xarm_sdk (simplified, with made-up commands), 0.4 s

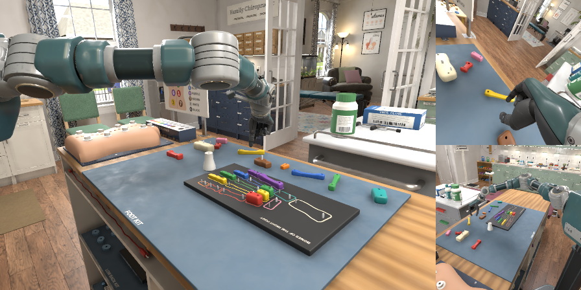R 463 -633 76, 6 18 -98, 94 -35 -1, 14, tips 15 27 125, 15 68 125, 6 43 74, -10 40 66, -21 40 59. Base. Camera -478 -523 362, 95 2 -30, 1 -100 -4
arm.set_servo_cartesian([463.2, -633.0, 75.6, -179.6, -10.8, 69.2])
arm.set_gripper_position(123)
arm.move_thumb(15.2, 26.5, 124.6)
arm.move_index(15.2, 67.6, 125.5)
arm.move_middle(6.1, 43.3, 73.9)
arm.move_ring(-10.0, 40.1, 66.2)
arm.move_little(-21.4, 39.7, 59.0)
base.move(0.0, 0.0, 0.0)

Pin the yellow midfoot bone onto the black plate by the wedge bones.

arm.set_servo_cartesian([511.1, -633.1, 67.3, -180.3, -14.3, 82.3])
arm.set_gripper_position(121)
arm.move_thumb(15.1, 26.7, 124.6)
arm.move_index(14.8, 67.6, 125.3)
arm.move_middle(5.8, 43.5, 73.5)
arm.move_ring(-10.0, 40.1, 66.4)
arm.move_little(-21.4, 38.7, 60.0)
